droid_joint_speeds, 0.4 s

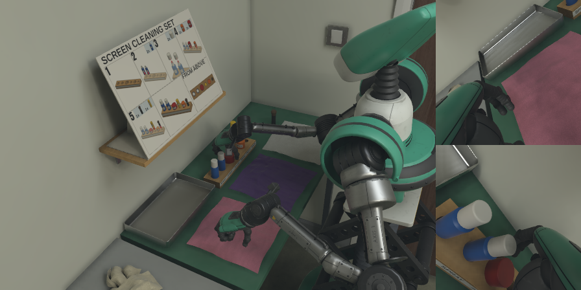R joints 40 4 -42 84 -10 -90 31, 565 -64 62, -1 -34 -94, 100 -1 -1, 61, tips 15 9 124, 24 84 125, 7 84 125, -10 40 66, -21 39 60. L joints -41 44 30 143 39 -65 22, 327 329 86, -1 -1 -100, -100 0 1, 47, tips 15 -16 124, 24 -77 125, 7 -78 125, -10 -40 66, -22 -39 60. Torso joints 282. Base. Camera -90 1070 1029, 43 -70 -57, -87 -49 -5

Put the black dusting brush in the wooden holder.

[0.09, 0.07, -0.03, 0.10, 0.11, -0.11, 0.01, 0.40, 0.000, 0.008, 0.000, 0.000, -0.007, 0.000, 0.000, -0.006, 0.000, 0.000, 0.000, 0.000, 0.000, 0.000, 0.000, 0.00, 0.00, 0.00, 0.00, 0.00, 0.00, 0.00, 0.51, 0.000, 0.000, 0.000, 0.000, 0.000, 0.000, 0.000, 0.000, 0.000, 0.000, 0.000, 0.000, 0.000, 0.000, 0.000, 0.000, 0.000, 0.000, 0.000]
